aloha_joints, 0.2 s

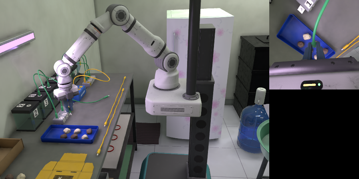R joints -35 40 92 -3 48 78, 545 334 930, 3 -2 -100, -66 -75 0, 11. Torso joints 518. Base. Camera 7 1367 1518, 17 -90 -41, -99 -16 -5
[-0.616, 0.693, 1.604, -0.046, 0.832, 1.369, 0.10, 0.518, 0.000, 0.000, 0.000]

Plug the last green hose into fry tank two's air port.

[-0.618, 0.726, 1.512, -0.236, 0.851, 1.403, 0.00, 0.518, 0.000, 0.000, 0.000]
